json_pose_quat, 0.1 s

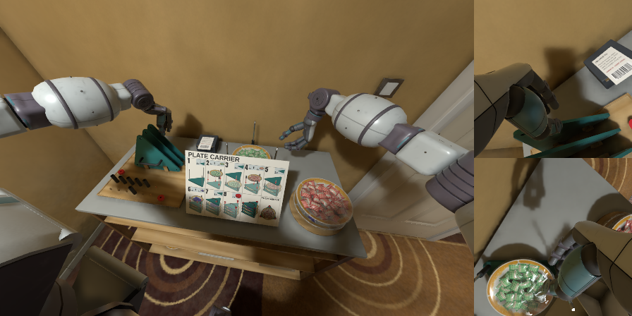R 784 34 196, -21 75 -62, 10 -62 -78, 31, tips 21 32 154, 30 84 154, 6 84 154. L 611 639 214, -14 13 -98, -96 -24 10, 19, tips 22 -38 153, 30 -78 155, 6 -78 155. Base. Head 22 46. Camera 118 31 709, 65 26 -72, 37 -93 0
{"right": {"position": [0.784, 0.034, 0.196], "rotation": [0.428, -0.896, -0.092, 0.075], "gripper": 0.031, "thumb": [0.021, 0.032, 0.154], "index": [0.030, 0.084, 0.154], "middle": [0.006, 0.084, 0.154]}, "left": {"position": [0.611, 0.639, 0.214], "rotation": [0.010, -0.783, 0.615, 0.097], "gripper": 0.019, "thumb": [0.022, -0.038, 0.153], "index": [0.030, -0.078, 0.155], "middle": [0.006, -0.078, 0.155]}, "base": [0.000, 0.000, 0.000], "head": [0.384, 0.798]}

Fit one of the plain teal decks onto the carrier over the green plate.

{"right": {"position": [0.785, 0.034, 0.196], "gripper": 0.032}, "left": {"position": [0.611, 0.642, 0.213], "rotation": [0.011, -0.779, 0.620, 0.098], "thumb": [0.022, -0.037, 0.153]}}
